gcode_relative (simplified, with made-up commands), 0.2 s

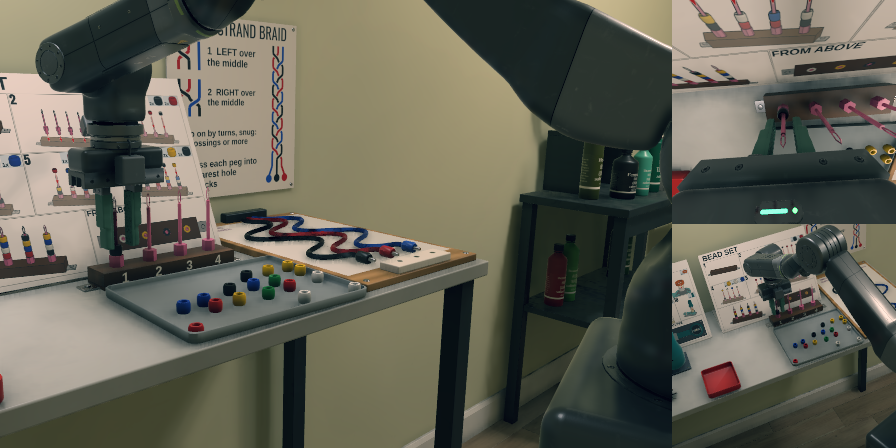R 758 -36 66, 0 0 -100, -27 -96 0, 25. Camera 96 579 272, 47 -86 -20, -88 -48 3

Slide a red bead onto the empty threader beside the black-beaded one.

G91 G1 X-37.0 Y5.7 Z9.7
